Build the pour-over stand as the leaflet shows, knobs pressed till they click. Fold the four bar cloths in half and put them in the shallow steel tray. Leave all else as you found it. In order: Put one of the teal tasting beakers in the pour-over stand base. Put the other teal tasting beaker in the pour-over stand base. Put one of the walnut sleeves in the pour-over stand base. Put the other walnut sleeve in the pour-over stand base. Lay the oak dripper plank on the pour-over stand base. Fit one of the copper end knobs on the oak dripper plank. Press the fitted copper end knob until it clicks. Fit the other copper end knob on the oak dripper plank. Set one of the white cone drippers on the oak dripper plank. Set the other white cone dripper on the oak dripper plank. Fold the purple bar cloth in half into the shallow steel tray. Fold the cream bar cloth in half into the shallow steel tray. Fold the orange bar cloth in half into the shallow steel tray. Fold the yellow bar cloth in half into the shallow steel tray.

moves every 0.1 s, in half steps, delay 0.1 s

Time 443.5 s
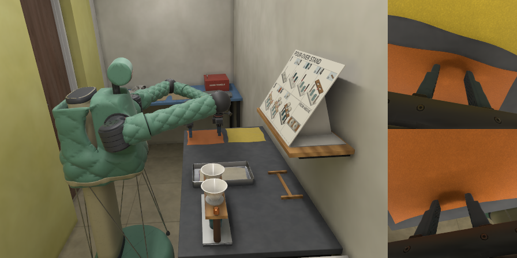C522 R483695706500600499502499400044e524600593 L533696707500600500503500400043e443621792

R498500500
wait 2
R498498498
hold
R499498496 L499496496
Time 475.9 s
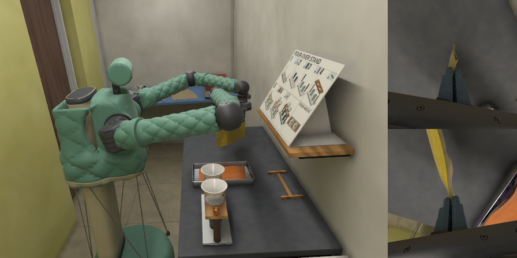C522 R526657633503600498559497420002e526590510 L568657663501600498560498420002e485603763

R445494452498532502500 L473494404498532500500e547500449
R449494455498532502500 L473494404498532498500
R451496455500530500500 L471494404498532498500
R451496455500530500500 L469494404500532500500
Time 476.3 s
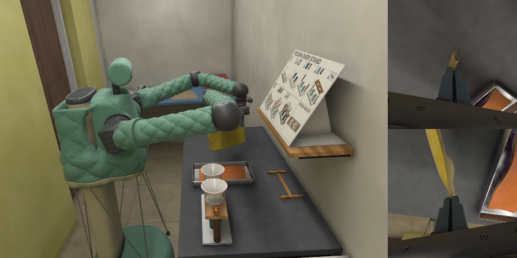C522 R516657623502600496539496408002e523587501 L562657643502600497540496408002e494602754

R451494455500530500500 L469494404500530500500
R453494456498532500500 L467494403498530500500
R457494456498530500500e483490467 L467494403498530500500e543502434
R461494457498528502500e480492462 L467496405498530500500e546498433
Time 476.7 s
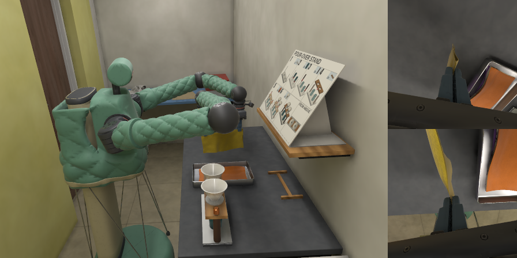C522 R506656614502600496518495402002e519585494 L556656624501600496519496402002e503602742

R466496448498526502500 L471496404498526500500
R470498436496520499500 L478496401496520499500
R483496418496512499500 L488496399496510499500
R493496406494504501500 L493498397494504501500
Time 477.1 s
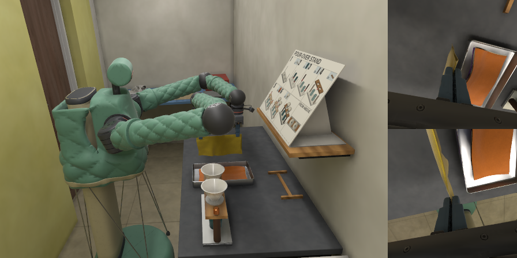C522 R500656602501600494502494400002e514583485 L551656604500600494502494400002e511601729

R499498398492500501500e445516406 L497498398492500501500e538510419
R499498398492500501500e440516409 L498496400492500499500
R498496404492500499500e438516411 L500494405492500499500
R498496404492500501500 L500496405492500499500
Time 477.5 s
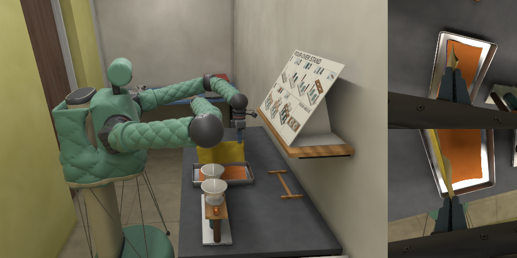C522 R500656581500599490501490401002e502585465 L551656582500599490502490401002e518601712

R500496405492500501500 L500498405492500499500
R500498405492500501500 L502498405492500499500
R498504415490500498500 L500504415492500499500
R498510429490502498500e449524451 L498510427490500498500
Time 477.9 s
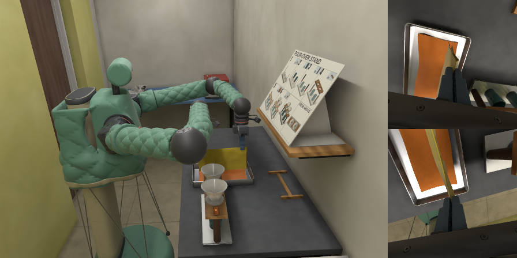C522 R500656561500599485502485401002e488589448 L552656562500599485502485401002e523602696

R498514453492502501500e468518470 L500514453490500498500
R498512475494500501500 L500512478
R499508492 L499506492496500499500
hold
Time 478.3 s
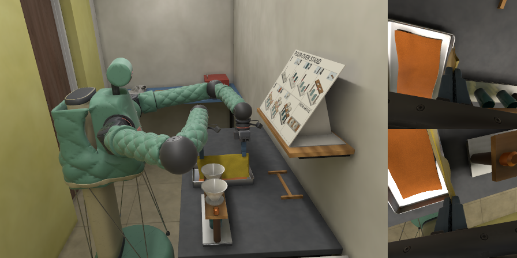C522 R500659551500598480501480402002e480593440 L552659553500598480502480402002e525606688

hold
R496496501
hold
hold
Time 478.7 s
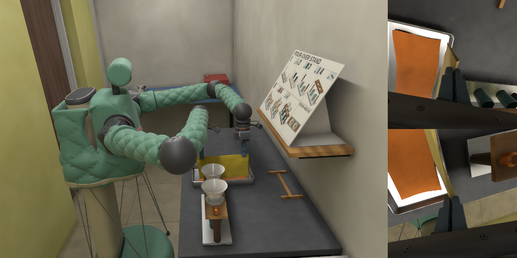C522 R500659551500598480501480402002e479593440 L552659552500598480502480402002e525606687

R497498506 L497498506
R497498508 L499498508
R497496508
L497498504
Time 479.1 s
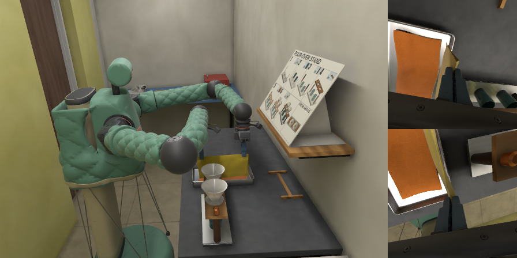C522 R500659552500598480501480402002e480593440 L552659553500598480502480402002e525606688

hold
hold
L500496502
hold
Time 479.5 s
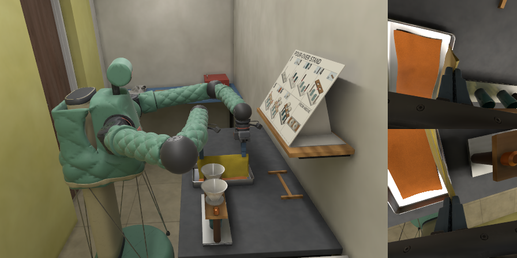C522 R500659552500598480501480402002e480593441 L551660553500598480502480402002e525607688

hold
hold
hold
R498502502498500500500 L498500502
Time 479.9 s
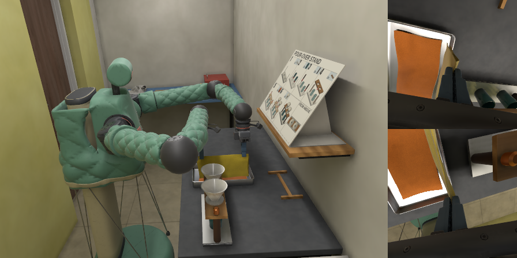C522 R500659552500598480501480402002e480593441 L552659553500598480502480402002e525607688

R497506504 L498504502498500500500
R497512504496500499500 L498514502496500499500
R497520504496500499500 L499520504494500499500
R497526508494500499500 L498526510494500499500
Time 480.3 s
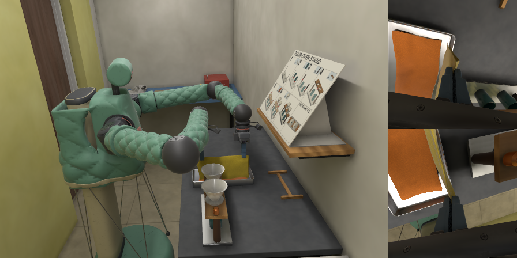C522 R500662552500598478501478402002e482593441 L552662553501598478502478402002e525608689

R498526514494500499500 L497526516494500501500
R496524522492500501500 L496524522494500501500
R498522526494500501500 L498522524494500499500
R497520528494500499500 L500520526494500499500
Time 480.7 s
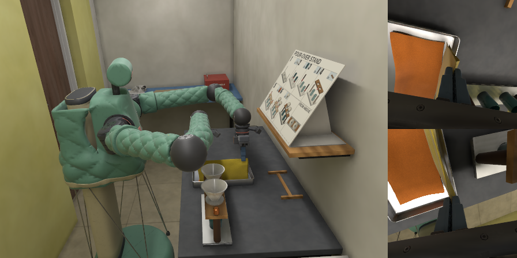C522 R500667555500596474501474404002e487594446 L551668556500597474502474403002e525613693

R495520528494500499500e538500537 L498520526494500499500
R495518528494500499500 L495518528494500499500
R497518528494500501500 L497518528494500499500
R497518528494500501500 L498518526494502501500e493526527
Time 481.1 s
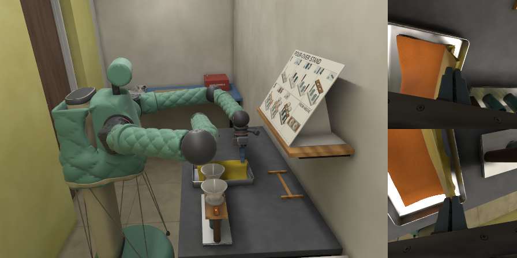C522 R500672561501595470501470405002e495594454 L551672562501596470502470404002e523617700

R497520528494500499500 L498520526494500501500e493522529
R498520526496500499500 L497520528494500499500e491526527
R497520528496500499500 L497520528494500499500e492532525
R495520528 L497518528e492526523
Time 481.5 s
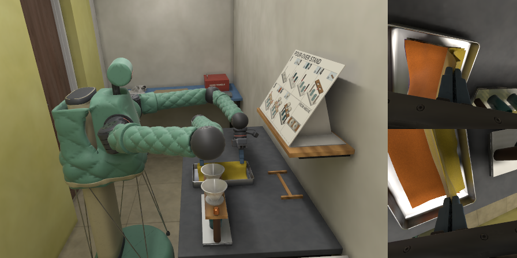C522 R500677566501594466501466406002e503595462 L551677567501594467502467406002e521621707

R495522528498500500500 L498520526
R497520528498500500500 L499520528498500500500
R497520528 L499522528
R497520528498500500500 L497520528498500500500
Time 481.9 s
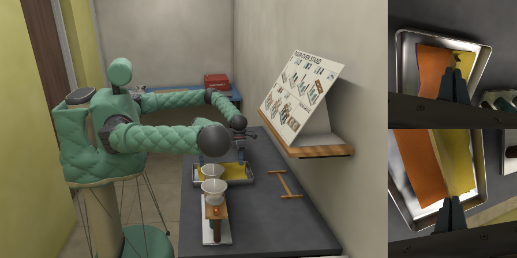C522 R500682571501594465501465406002e509597470 L551682573500594465502465406002e519624713

R497522528 L497520528498500500500
R497522528498500500500 L498520526
R496520526 L498520526498500500500
R496518524498500500500 L498520524
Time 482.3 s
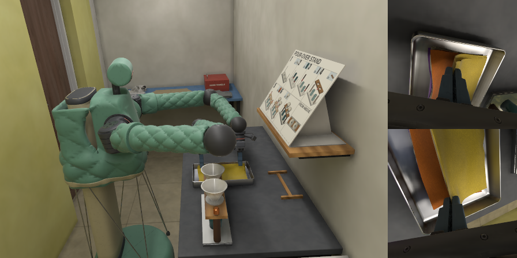C522 R500687577501593464501464407002e514599477 L551687578500593464502464407002e517628718

R498516522 L498516522498500500500
R497510516 L497510516
R496506510 L498504510
L497500504
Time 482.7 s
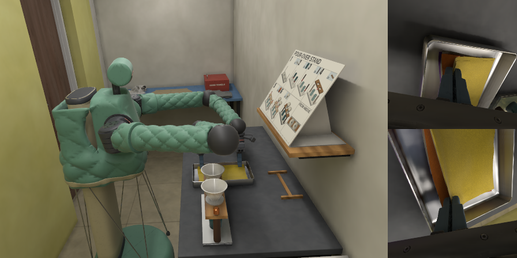C522 R500690581501593463501463407002e518602483 L551690582500593463502463407002e515630722

L498498502
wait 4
L498496500
hold
hold
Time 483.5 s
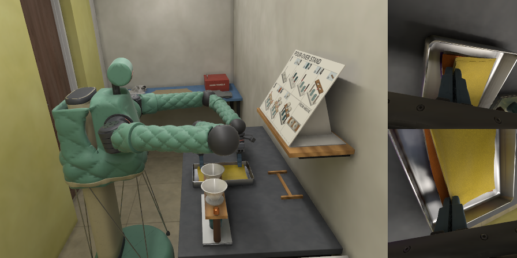C522 R500690581501593463501463407002e518602483 L551691582500593463502463407002e515631723

hold
R498498502498500500515 L500498502498500500515
hold
hold
L498496500
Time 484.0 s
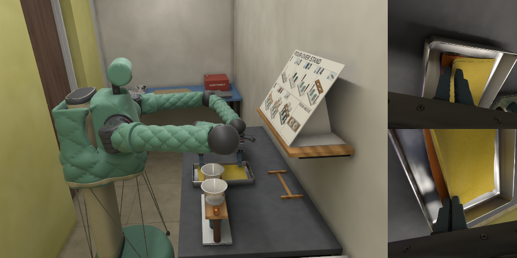C522 R500690581501593463501463407002e518602483 L551691582500593463502463407017e515631723

hold
hold
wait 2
R497492504 L497492504
R499486506 L497486508
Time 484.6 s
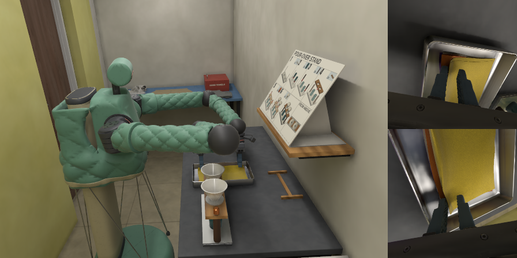C522 R500690581501593462501462407017e518602484 L551690582500593463502463407017e515631723

R498476512 L498476512
R497468518e504482513 L497468516
R496460522e505476519 L497458520
R498454524502500500505 L496454526502500500505
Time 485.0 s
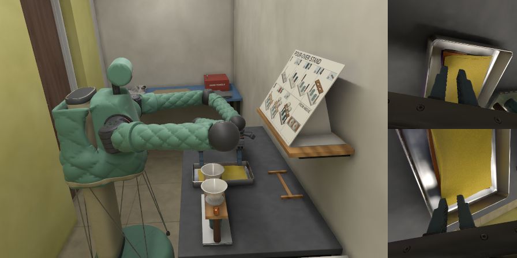C522 R500685583501593462501462407017e519599485 L551686584500593463502463407017e514629725

R497454528508500501500 L497454530508500499500
R497456532512500500510 L497456532512500500510
R497458532516502501500 L497456530518500501500
R496458534520500499503 L497458532520500499503
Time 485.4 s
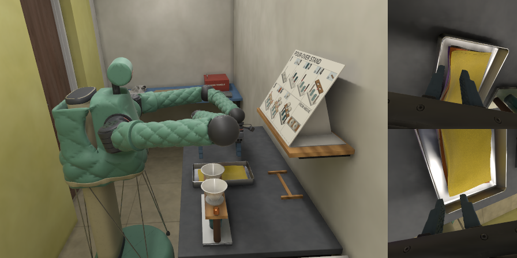C522 R499677589501595468501468405027e519595487 L551677590500595468502468405027e513622728

R497462532520500499500 L497460530518500499500
R497468528516500501500 L495466528516500501500
R497478520510500502500 L496476522512500500500e501472494
R498486514506500501500 L498484514508500499500e504484490
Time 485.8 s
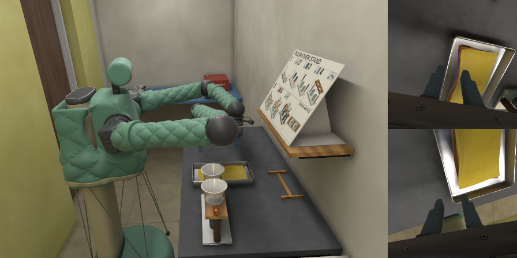C522 R499670595500598481501481402030e517593484 L551670596500598481502481402030e513614727

R497492508 Le503498492
R497494504502500498500 L498494502
hold
hold
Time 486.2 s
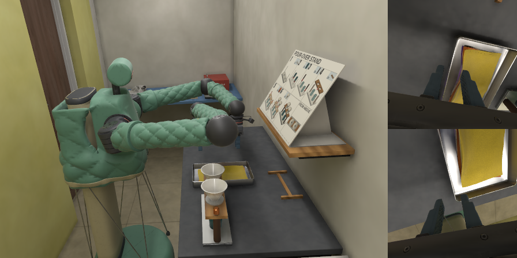C522 R499669596501599483501483401030e517593484 L551669597501599483502483401030e513610727

R495496505500500500504 L492496509500500500504
R492494513500498500509 L489494520502498500509
R486490524502496500500 L479488541502496500500
R478484533504496501508e512494528 L470484558502496500508
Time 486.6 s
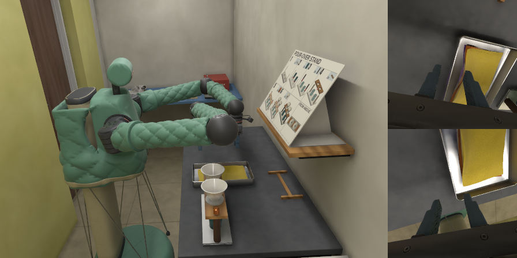C522 R498668598501599483502483401039e517593485 L549668600501599484503484401039e512610728

R473482542504494501500 L463482575504494501500
R470478546504494501508 L458480582506494501508
R470478548504492501500 L457478586506492501500
R470478548506492501508 L458478584504492501508e450492569
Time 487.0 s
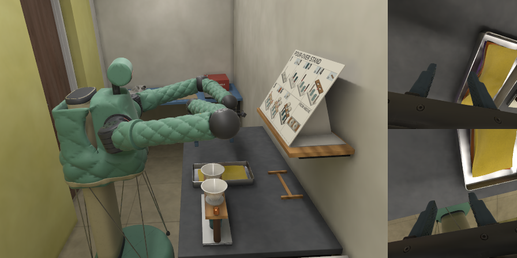C522 R493664606501599486506486401055e520590492 L542665615501599487507487401055e505608741

R470480546506492501500 L458478584504492501500e446490568
R470480546506494501508 L458480582506494503508e447492564
R470480546504494501500 L456480584506494503500e443494564
R472478546504494501507 L456478582506494501507
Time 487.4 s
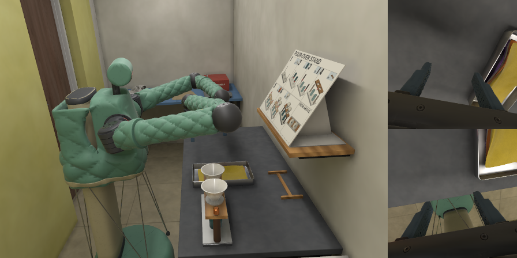C522 R487661616501599490511490401071e524588502 L533661633501599489512489401071e493605756

R470480546506492501500 L456478584506492501500
R470480546506492501508 L458478584506492501508
R468480543506492501500 L458478582506492501500
R468478543506492501508 L456478580506494501508e430500555
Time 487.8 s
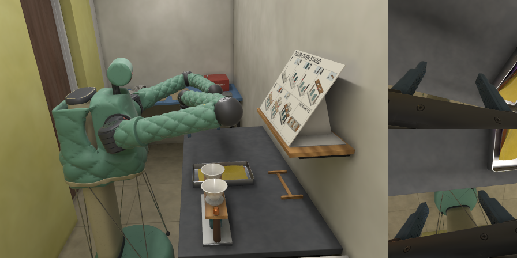C522 R482657626501600493517493402086e526586513 L525657651501600493517493402086e479604769

R470478544506492501500 L456478582506492501500e424496554
R470478544504494501508 L456478584506492501508
R470480544504494501500 L456478582506492501500
R470480544506492501506 L458478580506494503506
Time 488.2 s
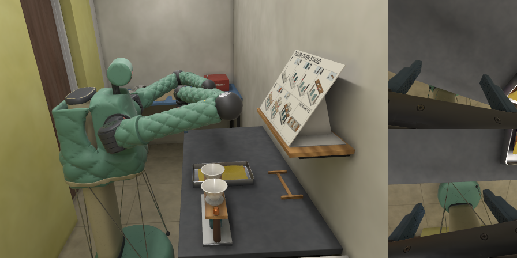C522 R476653635501600496522496402102e528584524 L516653668501600496523496403102e462604781

R473482540506492501500e506498539 L462480573506494503500
R476484535504494501500e504494535 L467482563504494501500
R482486523 L475486542504496501500
R488490512502498500500 L484492526
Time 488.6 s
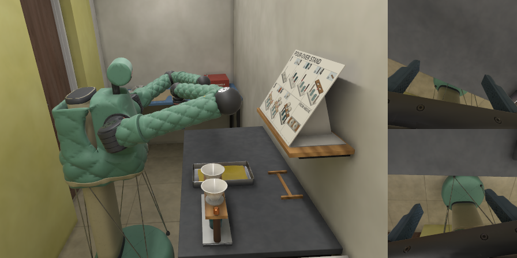C522 R471650644500600499526499404108e528581533 L509650683500600499527499404108e446605790

R495494503 L492494509
hold
hold
hold
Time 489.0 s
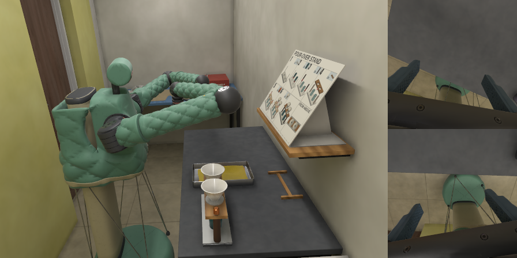C522 R470649645500600500527500404108e528581535 L507649685500600500527500404108e442606791

hold
hold
R497498495
L499498494
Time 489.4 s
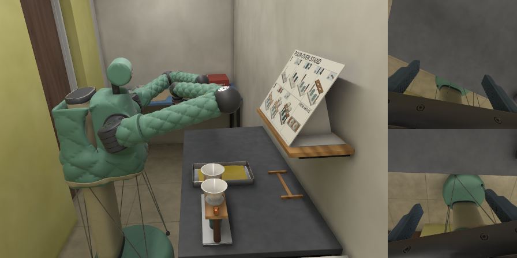C522 R470649645500600500527500404108e528581535 L507649686500600500527500404108e442606792

hold
hold
hold
hold
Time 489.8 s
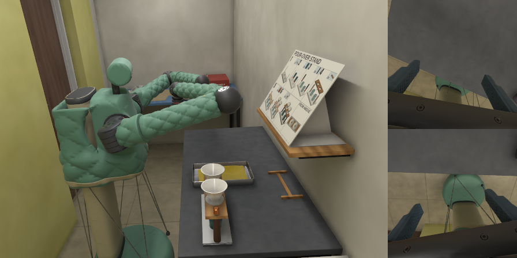C522 R470649645500600500527500404108e528581535 L508649685500600500527500404108e443606791

hold
hold
L498496498
hold
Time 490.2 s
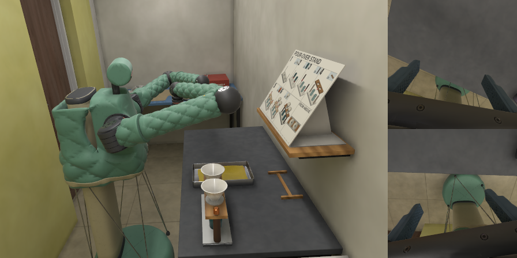C522 R470649645500600500527500404108e528581535 L507649685500600500527500404108e443606791

hold
hold
hold
hold
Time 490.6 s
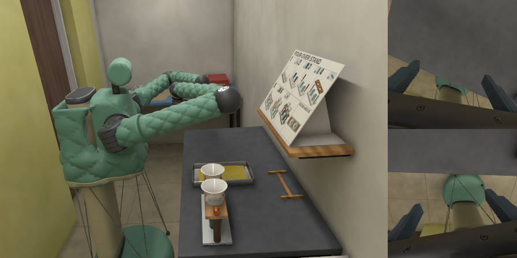C522 R470649645500600500527500404108e528581535 L507649685500600500527500404108e443606791

done
